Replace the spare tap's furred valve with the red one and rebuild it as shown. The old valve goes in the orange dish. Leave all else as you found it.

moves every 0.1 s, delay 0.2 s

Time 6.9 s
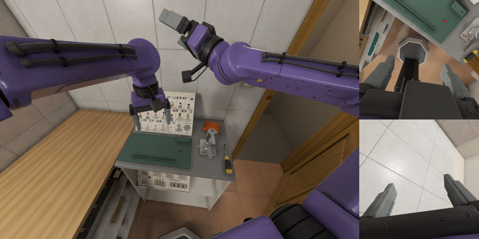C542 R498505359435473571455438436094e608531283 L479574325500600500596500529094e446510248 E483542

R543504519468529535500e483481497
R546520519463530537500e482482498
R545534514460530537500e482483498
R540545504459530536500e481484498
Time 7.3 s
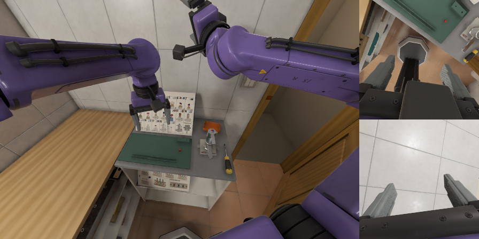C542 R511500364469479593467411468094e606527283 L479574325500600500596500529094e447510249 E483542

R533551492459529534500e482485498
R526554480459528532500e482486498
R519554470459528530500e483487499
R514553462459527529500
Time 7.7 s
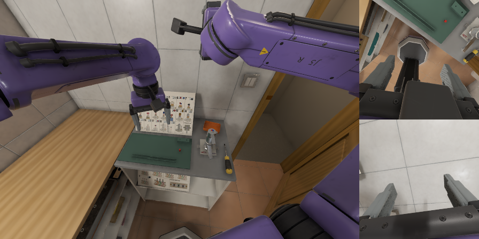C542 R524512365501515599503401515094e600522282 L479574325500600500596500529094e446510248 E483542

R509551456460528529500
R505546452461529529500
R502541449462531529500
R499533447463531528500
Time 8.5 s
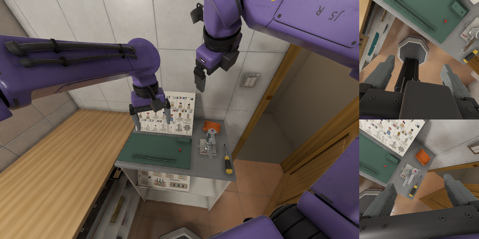C542 R528538336513589543581466547094e594518283 L479574325500600500596500529094e446510248 E483542

R494502462474523513500
R494499467478519510500
R495498473481515507500
R496497480486511505500
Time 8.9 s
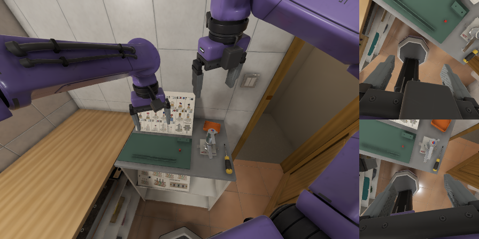C542 R527539325505599516594490531094e594519284 L479574325500600500596500529094e446510248 E483542

R498498487490507503500
hold
R499500497
hold
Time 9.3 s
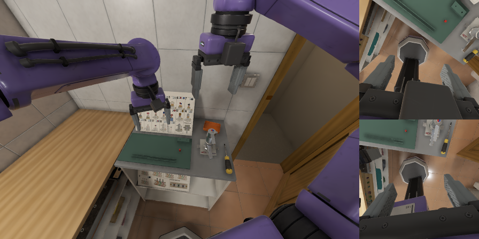C542 R525538318500600501598500520094e594519285 L479574325500600500596500529094e446510248 E483542

hold
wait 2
B500500497
B500500491
B500500482
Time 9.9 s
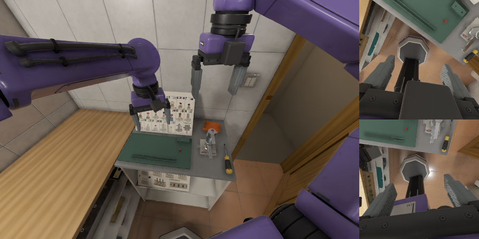C542 R525538318500600500598500520094e594519285 L479574325500600500596500529094e446510248 E483542

B500500474
R502500500 L502500500 B500500467
B500500460
B500500452
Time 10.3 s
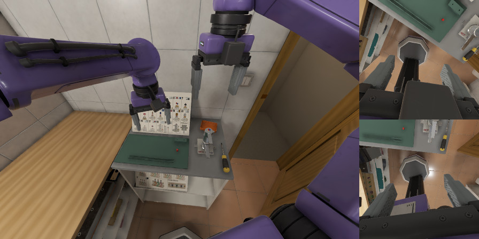C542 R525538318500600500598500520094e595519284 L479574325500600500596500529094e447510249 E483542

L501500500 B500500446
R501499499 B500500440
B500500434
R501499499500501500500 B500500428
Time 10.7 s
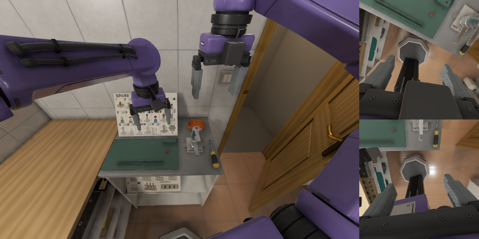C542 R526538318500600500598500520094e594519285 L480574325500600500596500529094e447510248 E483542

B500500424
L501499500 B500500420
B500500416
B500500413
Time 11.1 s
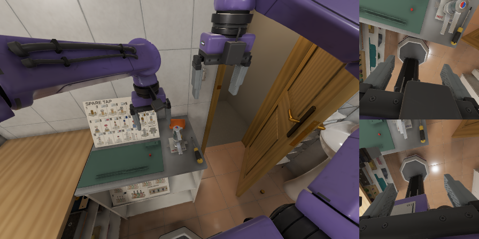C542 R526538318500600500598500519094e594519285 L480574325500600500596500529094e447510248 E483542

B500500410
R501500499 B500500409
B500500408
L500500499 B500500408
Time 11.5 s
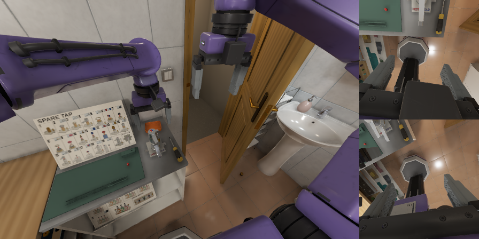C542 R526538318500600500598500519094e594519285 L480574325500600500596500529094e447510249 E483542

L500500499 B500500407
B500500408
B500500410
B500500413
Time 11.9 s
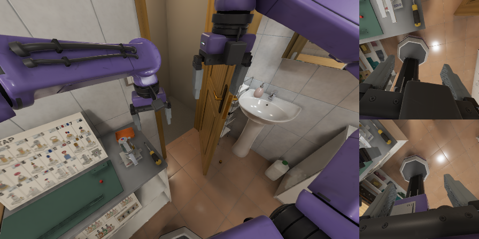C542 R526538318500600500598500519094e594519285 L480574325500600500596500529094e447510249 E483542

B500500416
B500500420
R499500500 B500500424
B500500429
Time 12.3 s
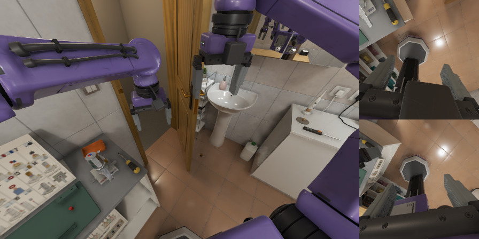C542 R526538318500600500598500519094e594519285 L480574325500600500596500529094e447510249 E483542

B500500434
B500500441
B500500447
B500500454
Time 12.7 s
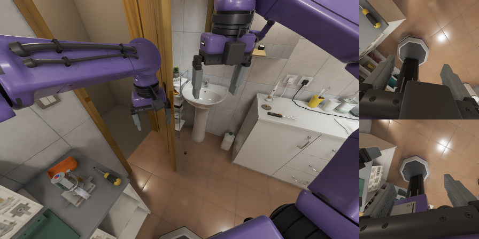C542 R526538318500600500598500519094e594519285 L480574325500600500596500529094e447510249 E483542

L498500500 B500500460
R498500500 B500500468
B500500475
B500500483
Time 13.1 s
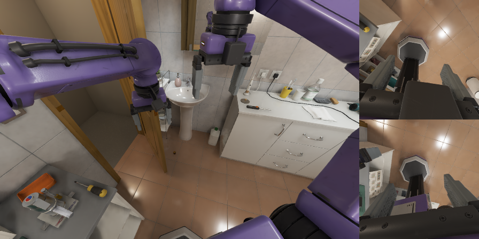C542 R526538318500600500598500519094e594519285 L480574325500600500596500529094e447510249 E483542

R498500500500499500500 L498500499 B500500491
B505500498
B516500501
B532500501
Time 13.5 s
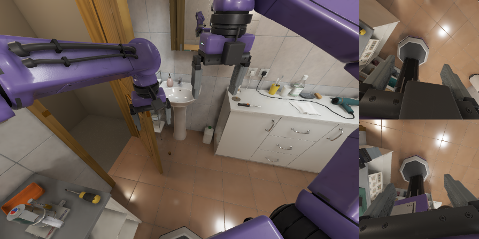C542 R525538318500600500598500519094e594519285 L480574325500600500596500529094e446510249 E483542

B547500500
B557500500
B561500501
B559500501
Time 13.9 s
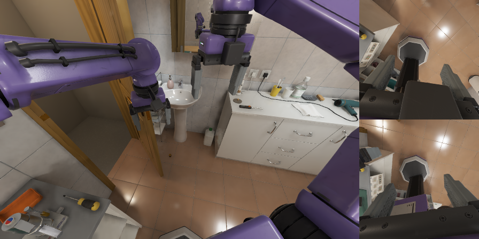C542 R525538319500600501598500520094e593519287 L479573326500600501596500529094e446510250 E483542

B552500501
B539500500
B523500500
B508500502
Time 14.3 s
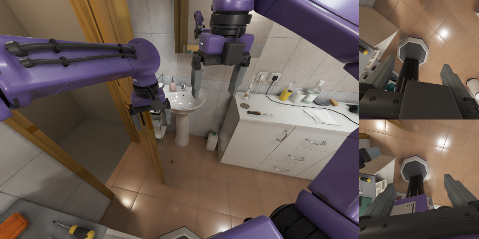C543 R525539318500600499598500520094e594519284 L479574325500600500596500529094e447510247 E483542

B500500508
B499500517
B500500527
R497500502 B500500536
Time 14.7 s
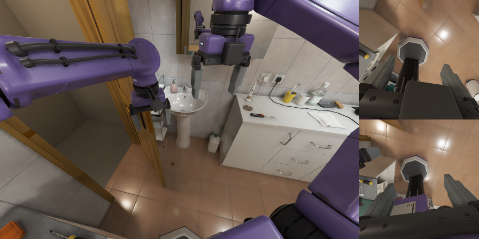C542 R525538318500600500598500520094e593519286 L479574325500600500596500529094e446510248 E483542

L497502504 B500500545
B500500553
R499499498 L499499498 B500500561
B499500567
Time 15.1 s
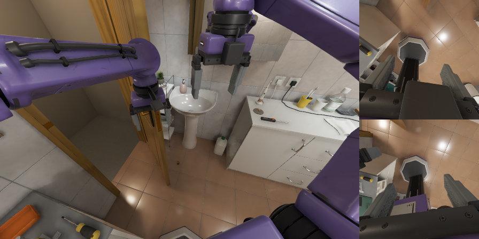C542 R525538318500600500598500520094e594519285 L479574325500600500596500529094e446510248 E483542

B500500573
L498500500 B500500578
B500500583
B500500587
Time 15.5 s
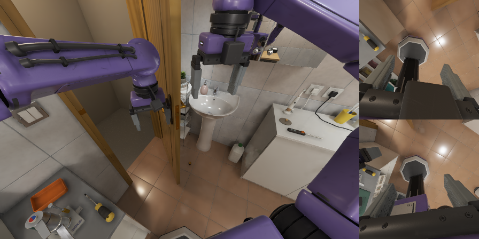C542 R525538318500600500598500520094e593519286 L479574325500600500596500529094e446510249 E483542

B500500589
R499499498 B500500590
B500500590
B500500590
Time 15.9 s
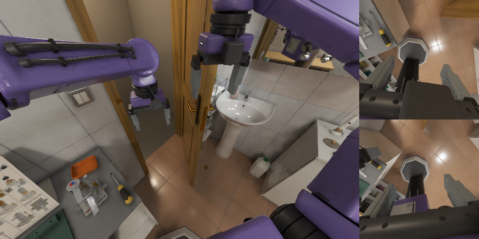C542 R525538318500600500598500520094e593519285 L479574325500600500596500529094e446510248 E483542

B500500588
B500500585
B500500581
B500500577
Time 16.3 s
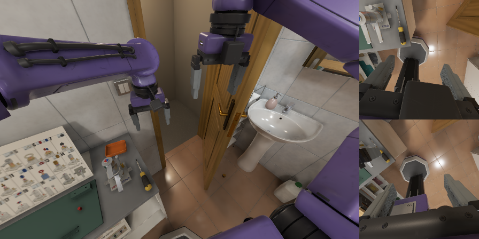C542 R525538318500600500598500520094e591519287 L479574325500600500596500529094e445510246 E483542

B500500572
B500500565
L501500500 B500500557
B500500549
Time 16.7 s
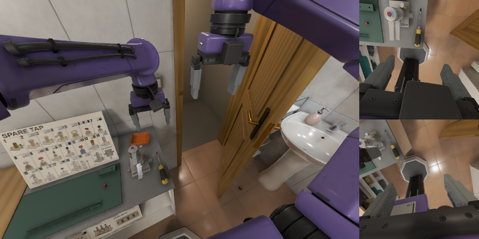C542 R525538318500600500598500520094e592519287 L479574325500600500596500529094e446510247 E483542

B500500541
R502500499 B500500533
L501500500 B500500523
B500500514
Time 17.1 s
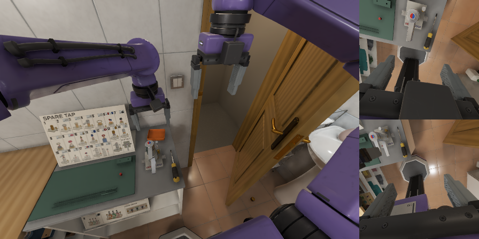C542 R525538318500600500598500520094e593519286 L479574325500600500596500529094e446510248 E483542

R502500500 L502500500
hold
hold
hold
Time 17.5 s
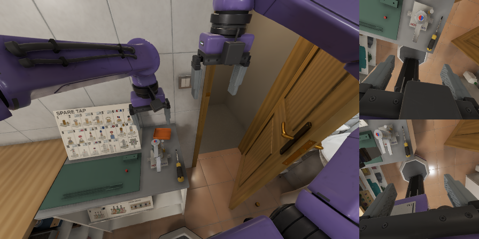C542 R525538318500600500598500520094e594519285 L479574325500600500596500529094e447510248 E483542

hold
hold
E506502
E527510
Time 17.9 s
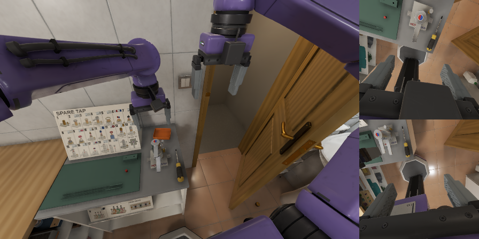C542 R525538318500600500598500520094e594519285 L479574325500600500596500529094e446510248 E483542

E559523
E590535
E606542
E601539
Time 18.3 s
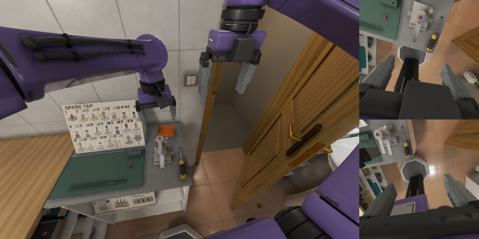C544 R533538317500600500599500512094e598519278 L487573327500600500598500522094e448509253 E488544

E573529
hold
hold
hold
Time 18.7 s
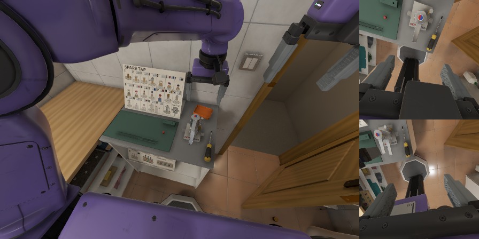C553 R565534301500600500596500473094e610515240 L527570328500600500598500482094e463506275 E511553

hold
hold
hold
hold
L499502500
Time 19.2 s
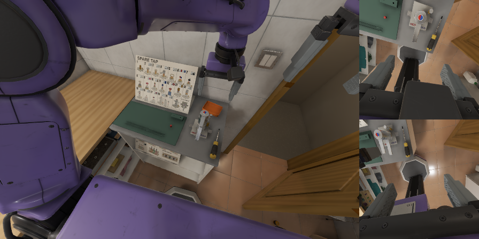C555 R569534297500600500594500467094e611515234 L533569327500600500597500476094e466505278 E514554

L494510500499501501500e493502510
L488523500498502503500e483506523
L481535499497504503500e472512538
L478542499498506503500e464519547
L479542500499508500500e459524549
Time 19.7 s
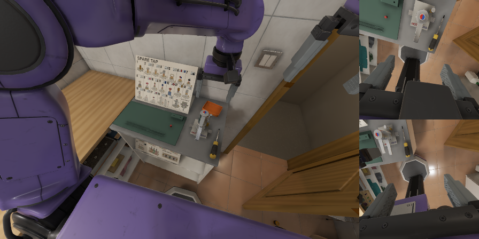C554 R569534297500600500594500467094e611515234 L531573327498600499597501475094e464506280 E514554

L483536500501508498500e460527545
L489526500502506496500e466524535
L494515500e477517522
L497507500502502498500e488510511
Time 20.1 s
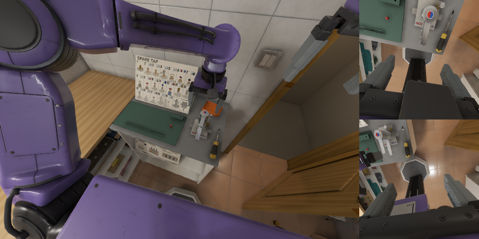C555 R569534297500600500594500467094e611515233 L525587327498600498594501467094e449514297 E514554

Le495504504
hold
hold
hold
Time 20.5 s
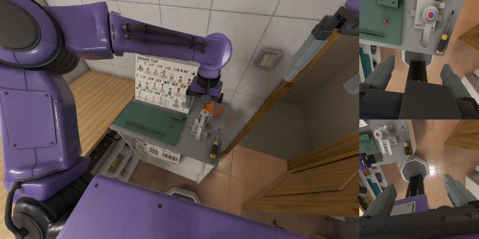C555 R569534297500600500594500467094e611515234 L524589327500600500594500465094e446516300 E514554

B502500497
B507500486
B515500471
L502501501 B519499462
L504501502 B516500469
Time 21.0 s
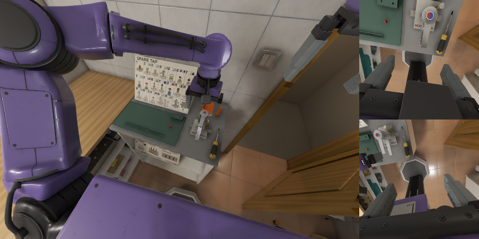C554 R569533297500600500594500467094e611515234 L524589327500600500594500465094e447516301 E514554

R503501502
L499499498
hold
hold
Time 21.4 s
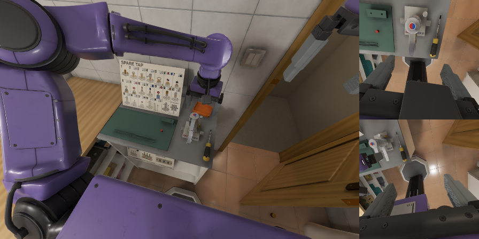C555 R569534297499600499594500467094e609514232 L524589326500600500594500465094e445516298 E514554

hold
R503502504 L502501503
hold
hold
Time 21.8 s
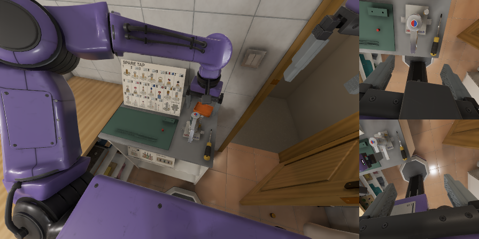C554 R570533297500600500594500467094e612515234 L524588327500600500594500465094e447516301 E514554

hold
hold
hold
hold
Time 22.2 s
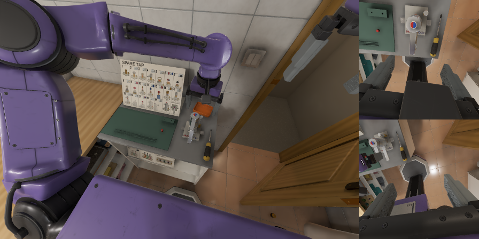C555 R569534297500600500594500467094e611515234 L524589327500600500594500465094e446516300 E514554

hold
L500505506500499500460
L498511514500498500460
L498521526500496500460
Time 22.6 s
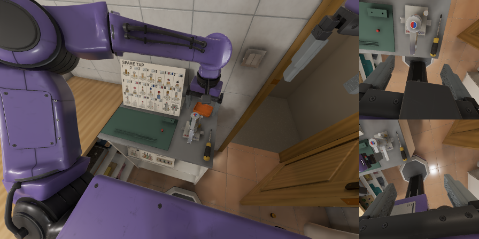C555 R569534297500600500594500467094e610515233 L524589327500600500594500465094e446516300 E514554

L498531535500495500477
L498540539500494500500e510523520
L498545536500494500500e510526521
L498543527500495500500
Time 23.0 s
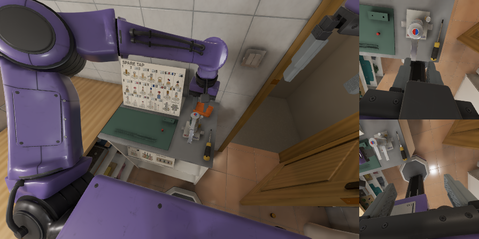C554 R569534297500600500594500467094e611515234 L524594333500600500595500468032e448519303 E514554

L499536516501496500500
L499524507
hold
hold
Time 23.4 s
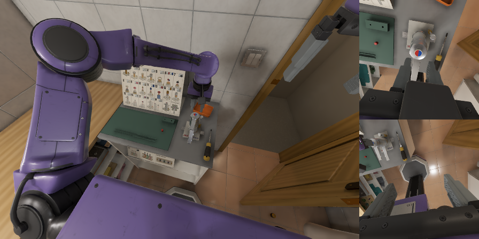C555 R569534297500600500594500467094e611515233 L523607343500600499596500474032e451526308 E514554

hold
hold
L499508501500499499500
L499517500
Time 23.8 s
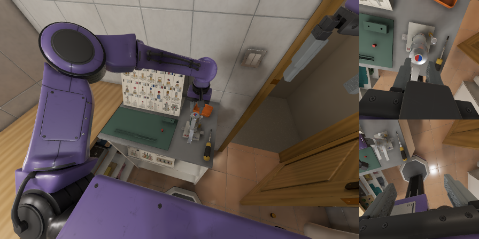C555 R569534297500600500594500467094e611515234 L523610343500600500597500475032e452527309 E514554

L499526500
L499527500
L500520500
L500511500500500500478
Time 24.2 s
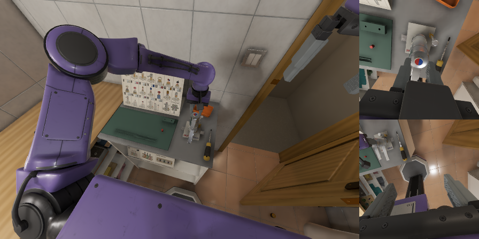C555 R569534297500600500594500467094e611515234 L523616343500600500597500475032e452529311 E514554

hold
hold
hold
hold
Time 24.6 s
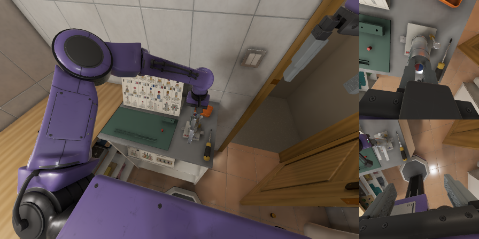C555 R569534297500600500594500467094e611515234 L523619344500600500597500475018e453530311 E514554

L500495500e497501501
L498489499
L491482499
L480478497
L461487495
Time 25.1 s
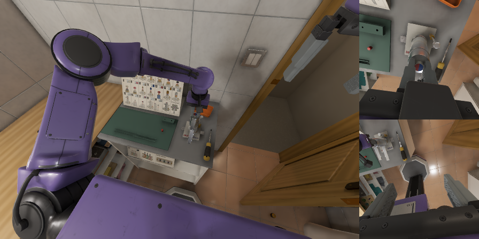C555 R569534297500600500594500467094e611515233 L522617343500600500597500475018e451530311 E514554

L443500493e449491493
L429516492e440498494
L423528491e437505494
L423538490e440510493
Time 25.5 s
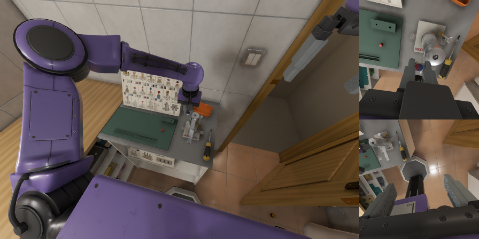C554 R569534297500600500594500467094e610515234 L510614342501600501597500475018e443526309 E514554

L426544490e444515492
L430550490499500501500e449520493
L434554490e455524494
L440560491e463527498
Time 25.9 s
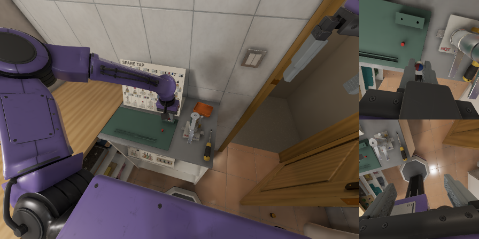C555 R569534297500600500594500467094e611515234 L487626339501600501597499475018e423529307 E514554

L449563493e473529502
L466559495
L481550497
L493536498
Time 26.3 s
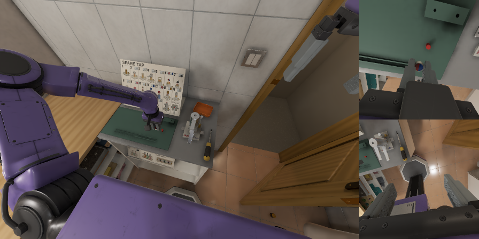C555 R569534297500600500594500467094e611515234 L469644337500600500597500475018e411537306 E514554

L498524499
L500513499
hold
hold
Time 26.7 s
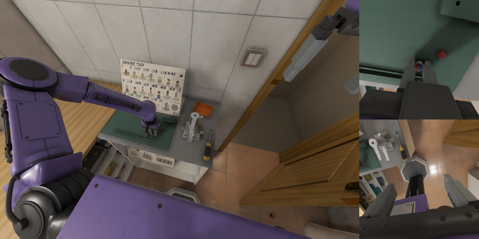C555 R569534297500600500594500467094e611515234 L465656336500600500597500475018e411543309 E514554

hold
hold
L500500500
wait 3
L500500500500500500514
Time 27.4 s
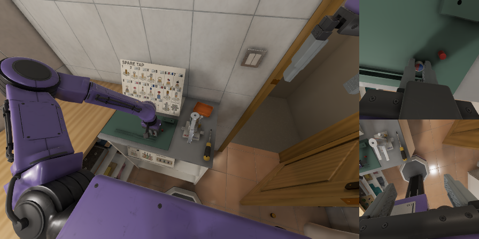C555 R569534297500600500594500467094e611515234 L465657336500600500597500475018e411543309 E514554

hold
hold
hold
L500499500
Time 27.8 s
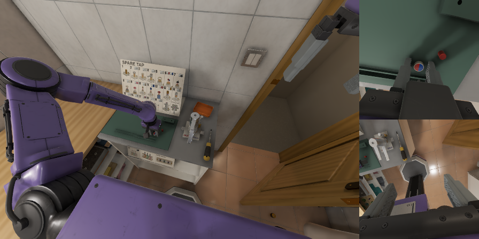C555 R569534297500600500594500467094e611515234 L465657336500600500597500475032e411543309 E514554

L500491500500504500500
L501479500500510500500
L507462498500524500500
L515446496500538500500e486485484
L527437493500550500500e492485487
L538435490500556500514e500485492
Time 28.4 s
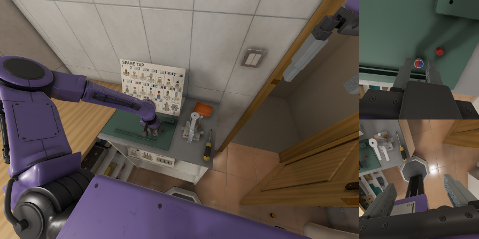C555 R569534297500600500594500467094e611515233 L466650336500600500593500462032e409539306 E514554

L547438488500559500500e513484499
L555443487499560500500e523485505
L561449486499561500500e532487510
L565454484499561500500e539490514
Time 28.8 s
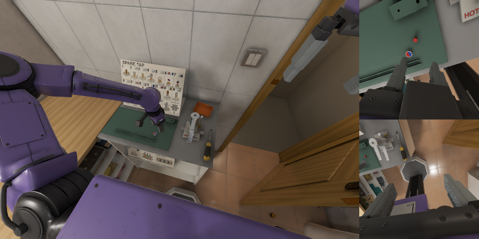C555 R569534297500600500594500467094e611515234 L476632334500600501562500422046e409536304 E514554

L569461482500561500500e545494516
L572467481500560500500e551498518
L575476481500560499500e556504519
L577484481499560499500e561510519
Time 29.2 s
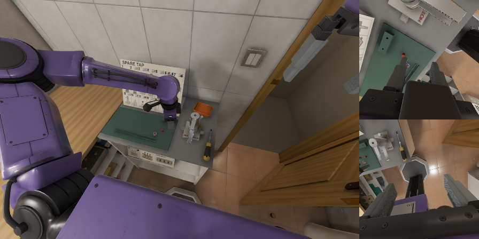C555 R569534297500600500594500467094e611515234 L495617329500600500501500400046e420532307 E514554

L577497481499560499500e564519518
L576510481500560499500e566529517
L569528482500559499500
L561543484500559499500
